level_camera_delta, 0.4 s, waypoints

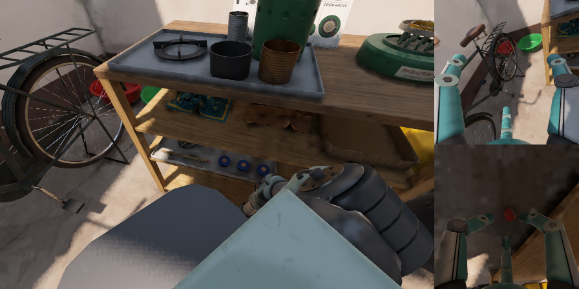R 148 1023 291, 17 98 12, 41 -18 90, 51, tips 0 -33 146, 29 17 147, -29 17 146. L -523 122 83, -23 35 91, 96 -5 26, 142, tips 0 82 147, 71 -41 147, -71 -41 147. Base. Head -38 49. Camera 1097, 0 75 66, 100 0 0

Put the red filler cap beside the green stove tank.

R505501519499500501500t500500500i500500499m500499500 L500501500500500500500 B500500500 E500500
